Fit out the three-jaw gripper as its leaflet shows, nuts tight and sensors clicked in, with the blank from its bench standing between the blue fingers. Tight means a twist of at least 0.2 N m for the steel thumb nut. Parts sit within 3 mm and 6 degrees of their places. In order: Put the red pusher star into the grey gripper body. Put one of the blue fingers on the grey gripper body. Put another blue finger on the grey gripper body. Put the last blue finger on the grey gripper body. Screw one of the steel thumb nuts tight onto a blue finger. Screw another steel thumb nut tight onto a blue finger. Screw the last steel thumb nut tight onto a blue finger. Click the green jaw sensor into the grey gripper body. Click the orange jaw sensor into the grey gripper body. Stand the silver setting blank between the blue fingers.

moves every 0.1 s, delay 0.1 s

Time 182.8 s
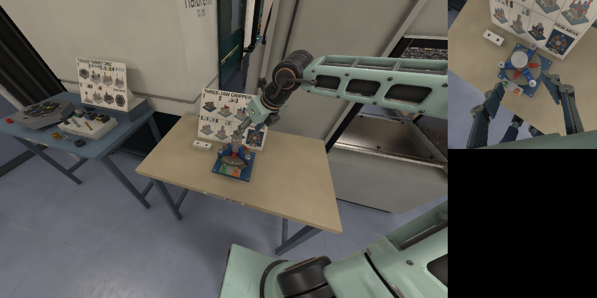C547 R523595367481591538589499546080e597528278 E517547

hold
hold
hold
hold
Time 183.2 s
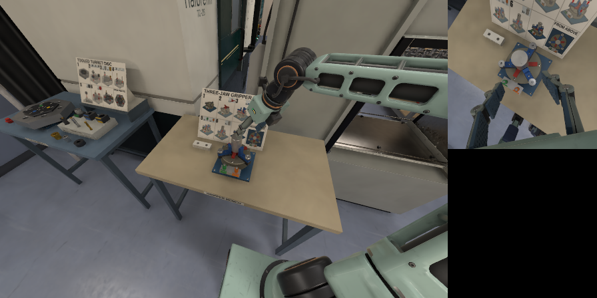C547 R523595367481591537589500546080e597528277 E517547

hold
hold
hold
hold
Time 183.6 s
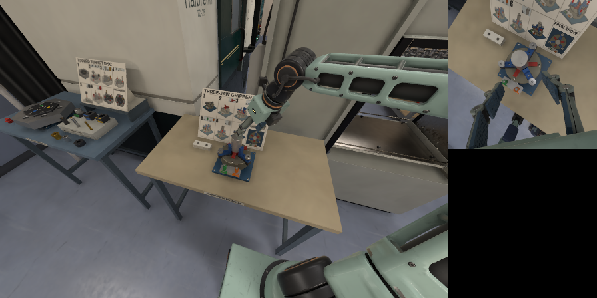C547 R523595367481591537589500546080e597528277 E517547

hold
hold
hold
hold
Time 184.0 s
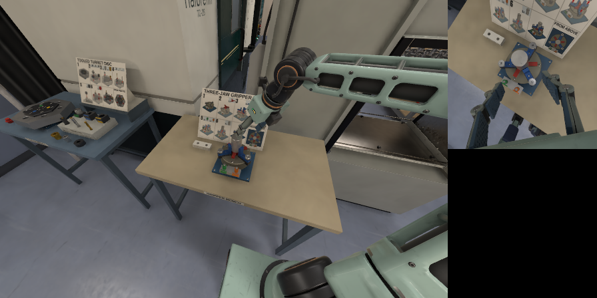C547 R523595367481591537589500546080e597528277 E517547

done
